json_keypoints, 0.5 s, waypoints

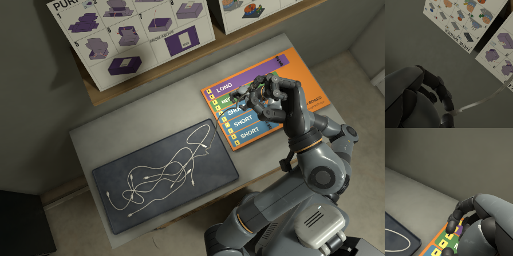R 533 -328 188, 9 49 -87, 98 -18 0, 10, tips 17 28 108, 26 64 109, 6 44 75, -13 40 67. L 418 -108 934, 95 24 22, -25 97 1, 0, tips 17 -36 106, 25 -55 109, 6 -45 64, -14 -43 56. Base. Camera 327 151 1508, 22 -19 -96, -78 -62 -5
{"right": {"points": [522.1, -387.3, 291.8, 518.2, -325.7, 187.8, 547.7, -331.2, 187.8], "thumb": [17.4, 27.6, 107.5], "index": [25.5, 64.3, 108.7], "middle": [5.6, 43.9, 75.4], "ring": [-13.1, 40.2, 66.6]}, "left": {"points": [304.3, -136.4, 908.0, 415.5, -98.1, 934.1, 420.4, -117.5, 933.9], "thumb": [17.4, -35.9, 106.3], "index": [24.7, -55.3, 109.4], "middle": [5.6, -45.0, 63.7], "ring": [-13.6, -43.0, 55.9]}, "base": [0.0, 0.0, 0.000]}

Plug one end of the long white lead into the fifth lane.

{"right": {"points": [522.1, -387.6, 291.8, 518.1, -325.9, 187.9, 547.8, -331.5, 187.9], "thumb": [17.5, 27.4, 107.6], "index": [25.5, 64.5, 108.7], "middle": [5.6, 43.9, 75.6], "ring": [-13.1, 40.2, 65.8]}, "left": {"points": [281.7, -167.3, 913.8, 392.8, -129.8, 941.4, 397.6, -149.7, 941.3], "thumb": [18.4, -41.9, 105.3], "index": [23.7, -42.3, 98.4], "middle": [5.6, -45.1, 63.7], "ring": [-13.5, -43.0, 55.9]}, "base": [0.3, 0.0, 0.000]}
